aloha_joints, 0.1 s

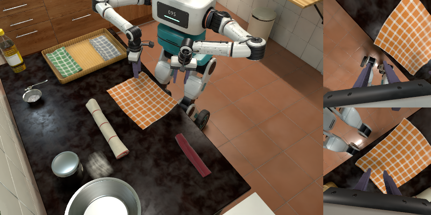R joints 100 21 -98 102 -81 84 -36, 413 -42 862, -1 0 -100, 90 44 -1, 46. L joints 109 58 -108 130 103 -76 102, 327 185 861, -7 -14 -99, 56 -82 8, 46. Torso joints 277. Base. Camera 1242 731 1897, -52 -38 -77, -59 81 0
[1.900, 1.015, -1.881, 2.266, 1.801, -1.330, 1.786, 0.36, 1.743, 0.360, -1.708, 1.775, -1.421, 1.468, -0.633, 0.36, 0.277, 0.000, 0.000, 0.000]

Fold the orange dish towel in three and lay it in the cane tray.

[1.876, 0.870, -1.855, 2.239, 1.780, -1.316, 1.772, 0.36, 1.725, 0.361, -1.705, 1.684, -1.436, 1.475, -0.835, 0.36, 0.277, 0.000, 0.000, 0.000]
